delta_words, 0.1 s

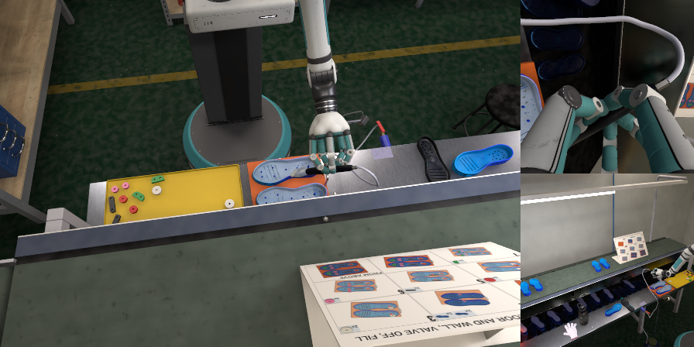R 193 817 407, 14 49 -86, -74 -53 -42, 16, tips 0 -10 139, 11 -9 141, 9 17 143, -8 18 144, -11 -9 141. Base. Camera 1035, 0 90 43, 100 0 0

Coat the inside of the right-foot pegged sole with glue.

R left 14 up 15 away 1 tipaway 9 ccw 13 tipleft 9 close 15t501509493i491525488m498467479r500466479l509522489 B500500500
